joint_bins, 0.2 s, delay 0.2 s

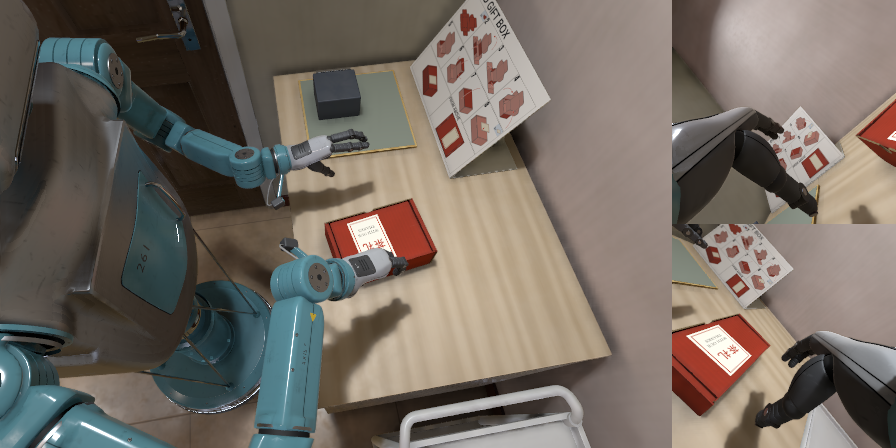R joints 83 35 -91 116 35 -68 71, 504 -63 995, 14 5 -99, 93 32 15, 82, tips 15 -2 125, 21 96 126, 4 95 126. L joints 1 26 -29 124 125 56 -114, 488 231 971, 74 21 -64, -63 -11 -77, 96, tips 15 12 123, 21 -105 124, 4 -106 126. Torso joints 347. Base. Camera 413 -300 1704, 5 45 -89, 100 -9 1

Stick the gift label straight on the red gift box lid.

131 130 125 130 129 128 130 255 128 128 128 128 130 128 128 128 128 128 128 128 128 128 128 128 254 128 128 128 128 128 128 128 128 128 128 128 128 128
